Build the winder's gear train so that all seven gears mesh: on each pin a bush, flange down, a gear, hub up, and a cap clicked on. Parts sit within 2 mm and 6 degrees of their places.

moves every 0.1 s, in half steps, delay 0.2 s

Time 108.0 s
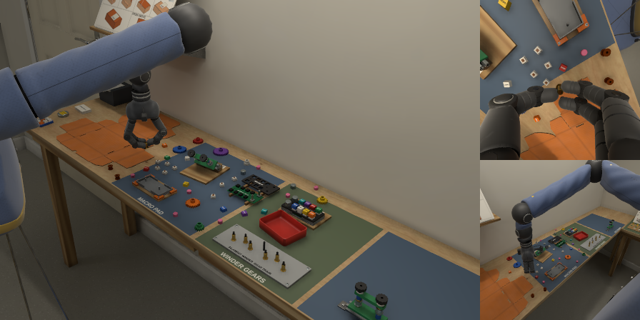C529 R424709635500600500401500483001t500486658i515511660m485509659e472582543

R578492405498502501500
R578492405
R578494405497502499500
R578496405e526494391
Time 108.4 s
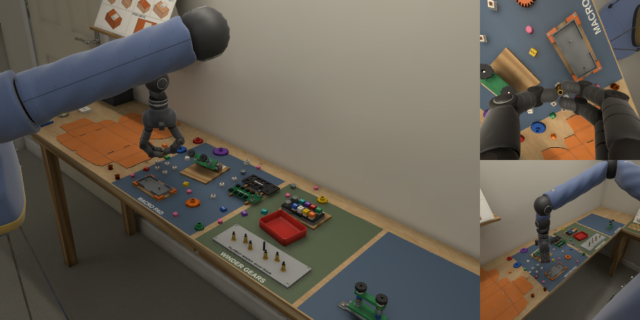C529 R441707615500600501401500484001t500486658i515511660m485509659e482580519

R579496407e520492392
R578496405498502501500e516496389
R578498405e512500389
R578500405499502498500e508502391
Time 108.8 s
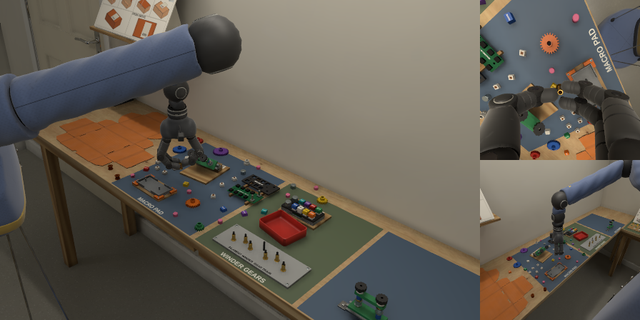C529 R458707595500600501401500485001t500486658i515511660m485509659e486579495

R579500407e504504395
R578500405499502498500e499504395
R578502405e495508400
R578502405497502499500e494512403
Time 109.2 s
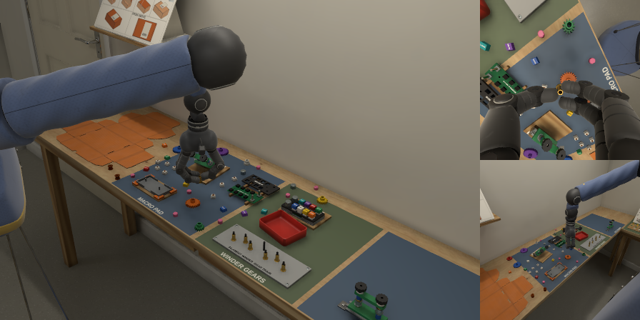C529 R477707572500600501401500486001t500486658i515511660m485509659e487579472

R579502407e490510409
R579504407e490522404
R578508405499502498500
R578510405
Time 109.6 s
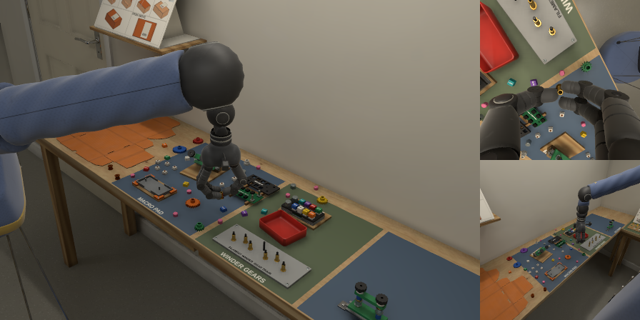C529 R492708554500600500401500487001t500486658i515511660m485509659e484581451

R575512409499502498500
R569514414e485518438
R559520426499502498500e488516454
R547522443499502498500e493518468
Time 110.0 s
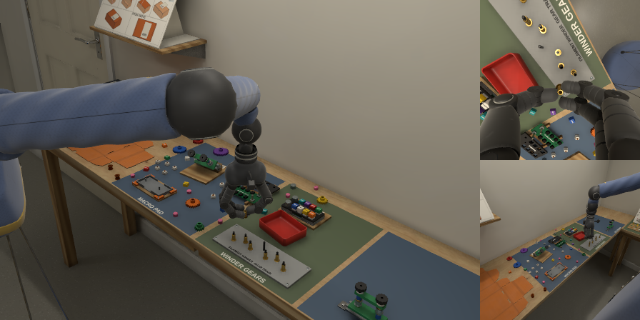C529 R509711534500600501401500488001t500486658i515511660m485509659e481586435

R530528465e499520485
R513530485499502498500
R502520495
hold
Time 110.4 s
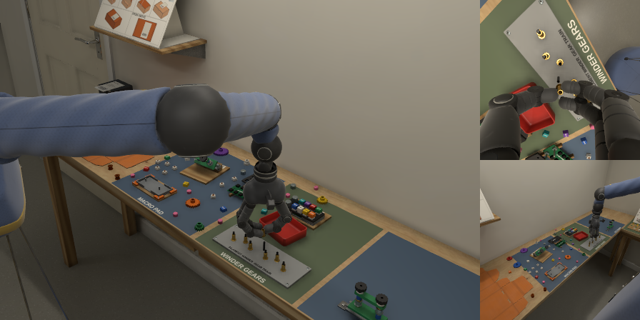C529 R518717524500600501401500489001t500486658i515511660m485509659e480589431

hold
R496496502
hold
hold
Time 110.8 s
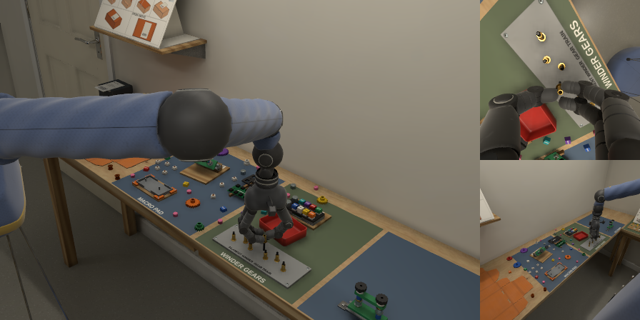C529 R518719523500600500400500490001t500486658i515511660m485509659e480590430

R496496502
hold
R497496504
hold
hold
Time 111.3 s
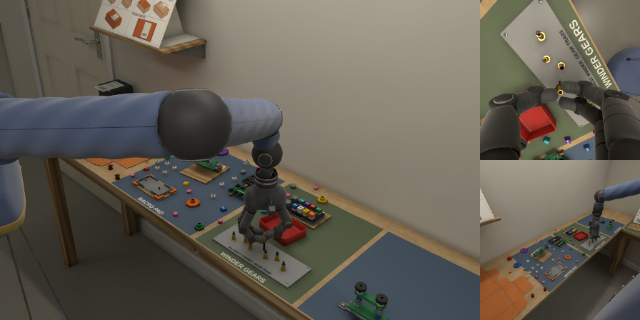C529 R518719523500600500400500490001t500486658i515511660m485509659e480590431

hold
hold
Rt500501500i500497498
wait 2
R497496499
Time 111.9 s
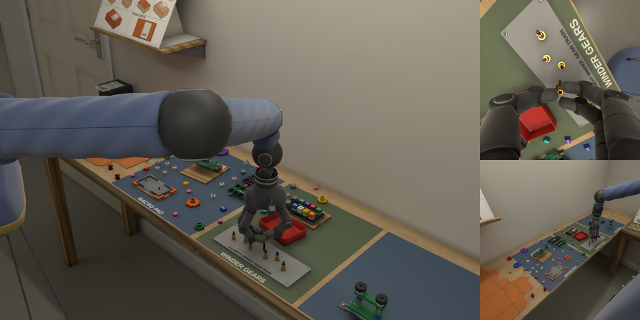C529 R518719523500600500400500490001t500486658i515511660m485509659e481590431

hold
R497500499
R497504499
R498504501
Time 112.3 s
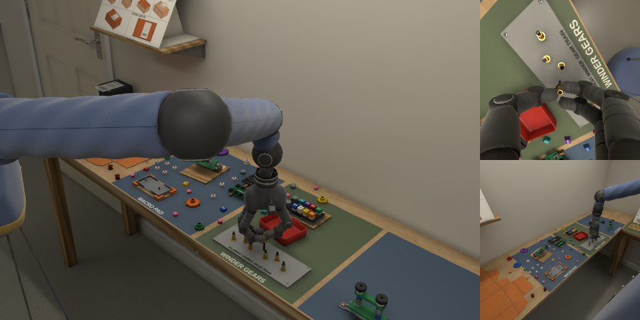C529 R518719523500600500400500490001t500486658i515511660m485509659e480590431

R497502504
R496504502
R498508501
R497514499
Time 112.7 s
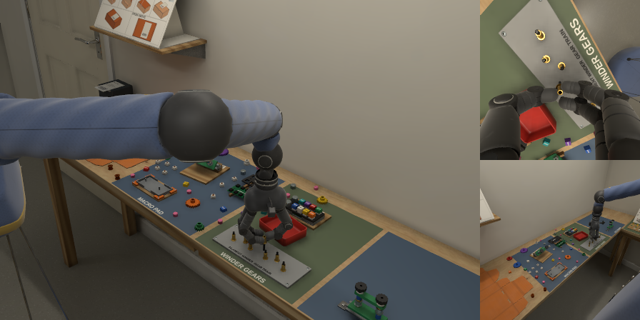C529 R518721523500600500400500490001t500486658i515511660m485509659e481591431

R497518499
R498520501i500497499
R498518501
R497510499
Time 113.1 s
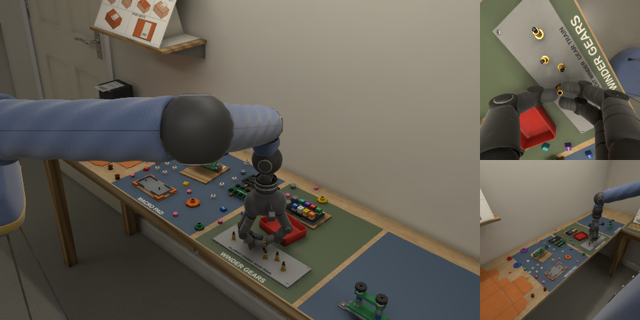C529 R518725523500600500400500490001t500486658i515511659m485509659e481593432

Ri500498499
R497500499i500497499
Rt500502500
hold
hold
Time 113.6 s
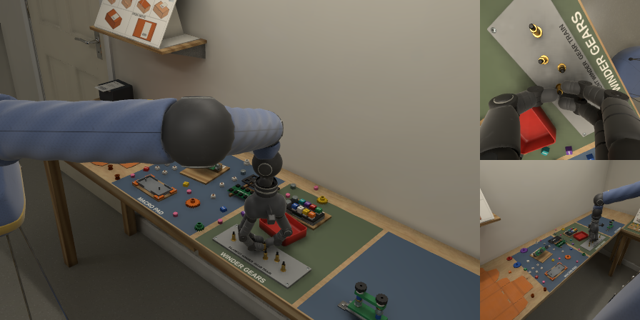C529 R518726523500600500400500490001t500486659i515511660m485508659e482594432

Rt500501499i500499499
Rt500500499i500500499
Rt500498500i500501500m500502500
Rt500497500i500503500m500503500
Rt500495500i500504500m500505500
Ri500504500m500506501
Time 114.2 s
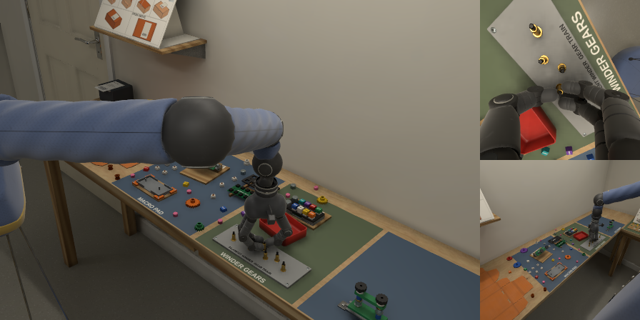C529 R518726523500600500400500490002t500485659i515512660m485508658e482594432

Rt500498500m500506501
Rm500506502
Rm500505502
Rm500504501
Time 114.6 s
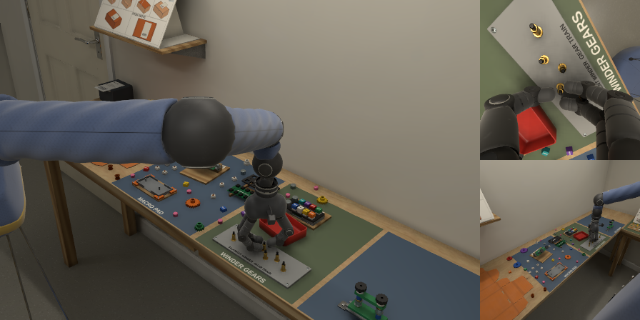C529 R518726523500600500400500490010t500481659i515516660m485512658e482594432

hold
Rm500503501
R497486499m500502501
R497466499
R495446512500500500500t500498500i500503500m500506501e496474506
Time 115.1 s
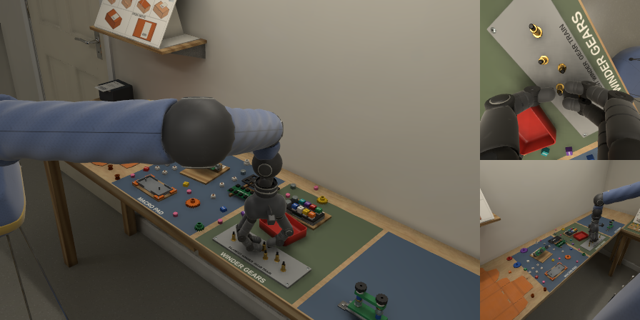C529 R518726523500600500400500490012t500481659i515516660m485516659e482593432

R489434532500502500500m500505501
R483438564500504500500i500503500m500503501
R477452597500506500500
R471466617498506501500m500499500e525482599
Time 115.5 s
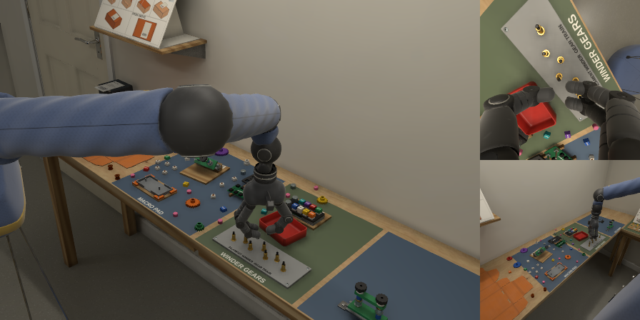C529 R517714530500600501400500492018t500480659i515519660m485520660e481587435

R469474625498504501500e524486606
R469476625500504500500e520490606
R468480623500504500500e517496606
R467482626502504499500e513500607
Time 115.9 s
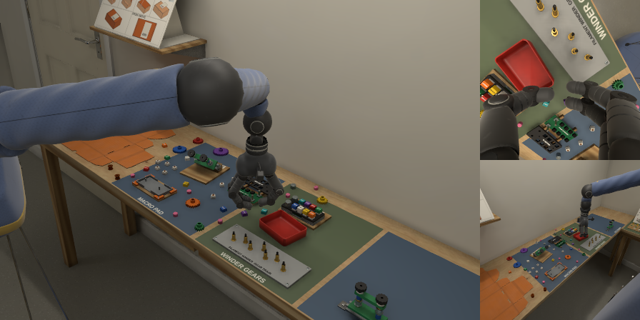C529 R511709555500600500400500496018t500479659i515519660m485520660e486584457

R469484625502504499500e509502612
R467486626502504499500e504504612
R469486625500504500500e500506612
R469488625500504500500e495508614
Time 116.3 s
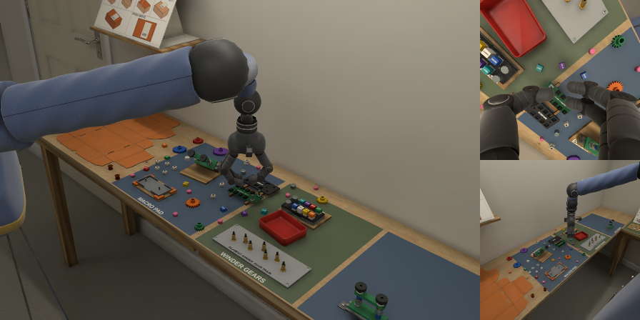C529 R505705581500600500400500499018t500479659i515519660m485520660e488582481

R469490625502504499500e490508614
R467490626502504499500e486510614
R467490626502504499500e480514617
R468494623502504499500e474514618
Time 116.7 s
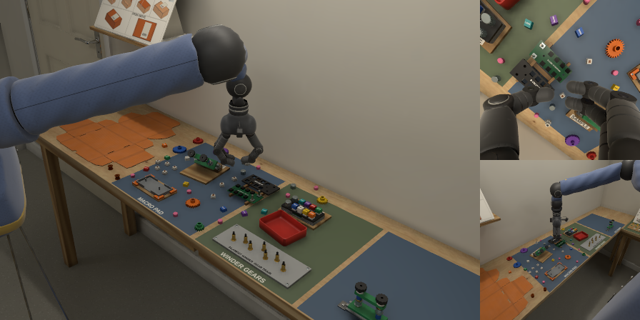C529 R498704608500600500400500502018t500479659i515519660m485520660e486583506

R468494623502504499500
R469494625501504497500
R467496626501504497500
R467500626502504499500
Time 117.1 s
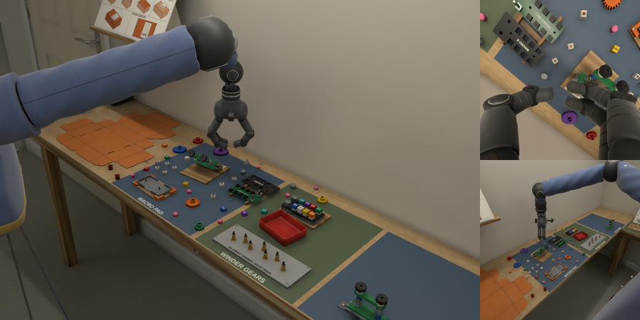C529 R492703634500600500400500505018t500479659i515519660m485520660e479585531

R469502625502506499500
R471516613502506499500e433520621
R474536596501506497500e433520607
R482558563501504497500e454538574
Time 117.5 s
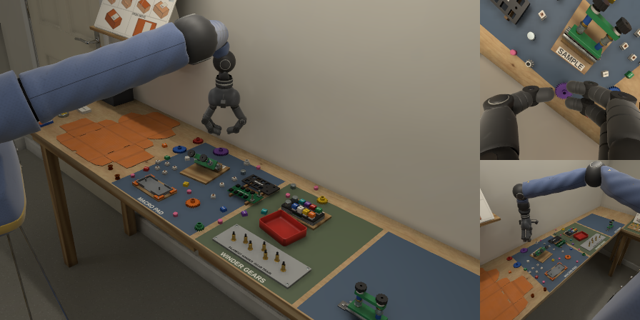C529 R486705660499600500400499509018t500479659i515519660m485520660e467590556

R491574527e483554538
R499576503
R502560495
R498538496e505544502
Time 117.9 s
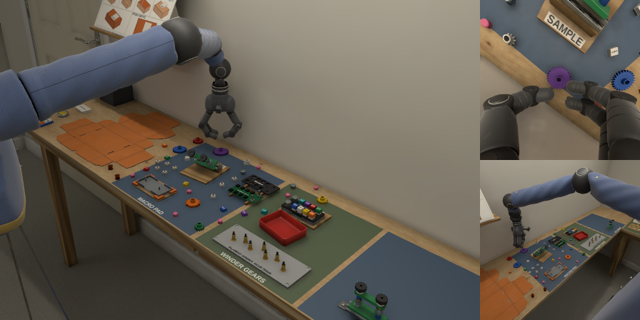C529 R484719669499600499401500511018t500479659i515519660m485520660e461598567

R497514499
hold
hold
hold
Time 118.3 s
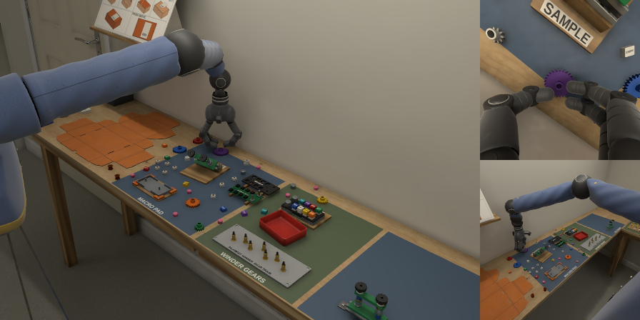C529 R484724669500600500401500510018t500479659i515519660m485520660e462603567

hold
R499498498
R500498496
hold
hold
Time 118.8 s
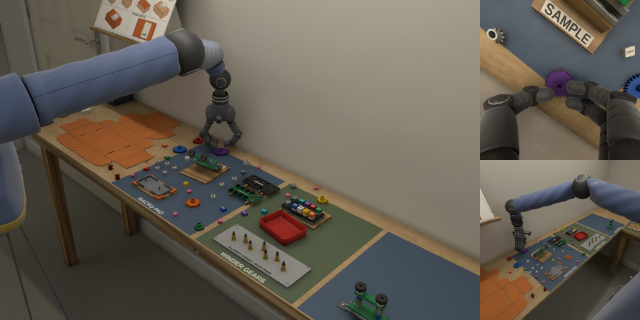C529 R484724668500600500401500510018t500479659i515519660m485520660e462603566

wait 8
R496506502t500501499i500499499m500499499
R497514504t500502499i500498499m500498499
R497518504t500505500i500495500m500495500
R498516501
